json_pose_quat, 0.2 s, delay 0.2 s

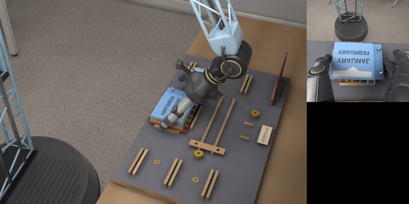R 639 30 56, -57 9 -82, 13 99 1, 152, tips 0 -90 176, 30 106 170, 0 87 178, -30 107 170. Camera 867 -978 1002, -21 71 -67, 96 28 -1
{"arm": {"position": [0.639, 0.030, 0.056], "rotation": [0.303, -0.062, -0.951, -0.027], "gripper": 0.152, "thumb": [0.000, -0.090, 0.176], "index": [0.030, 0.106, 0.170], "middle": [0.000, 0.087, 0.178], "ring": [-0.030, 0.107, 0.170]}}

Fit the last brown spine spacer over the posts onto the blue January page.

{"arm": {"position": [0.657, 0.023, 0.094], "rotation": [0.294, -0.097, -0.950, -0.025], "index": [0.030, 0.124, 0.158], "middle": [0.000, 0.088, 0.178], "ring": [-0.030, 0.123, 0.159]}}
